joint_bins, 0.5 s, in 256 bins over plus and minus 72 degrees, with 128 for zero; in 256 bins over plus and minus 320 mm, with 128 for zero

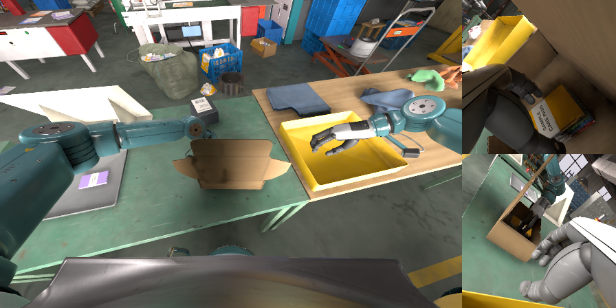R joints 64 73 -69 94 132 -61 -78, 439 -302 969, 4 26 -97, 17 95 26, 35, tips 15 22 124, 21 72 125, 4 72 125. L joints 76 25 -96 83 98 -43 -44, 458 16 845, 0 0 -100, 2 100 0, 73, tips 15 -3 124, 21 -91 125, 3 -90 125. Torso joints 331. Base. Head 0 54. Camera 132 0 1377, 58 0 -81, 0 -100 0

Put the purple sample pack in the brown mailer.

128 128 128 128 128 128 128 93 128 128 128 128 128 128 128 128 128 134 132 131 135 129 123 133 199 128 128 128 128 128 128 128 128 128 128 128 128 128 128 128
